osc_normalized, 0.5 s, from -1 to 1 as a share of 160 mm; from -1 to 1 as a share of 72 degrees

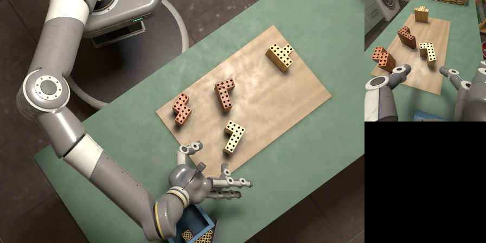R 631 154 128, -38 64 -66, 86 51 0, 71, tips 0 -48 176, 30 125 157, 0 46 178, -30 125 156. Base. Camera 675 68 1355, -14 4 -99, 33 94 -1

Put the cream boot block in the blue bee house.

[-0.275, 0.533, -0.047, 0.001, -0.001, 0.125, 0.05, 0.000, 0.000, 0.000, 0.000, 0.000, 0.000, 0.000, 0.000, 0.000, 0.000, 0.000, 0.000, 0.000, 0.000, 0.000]
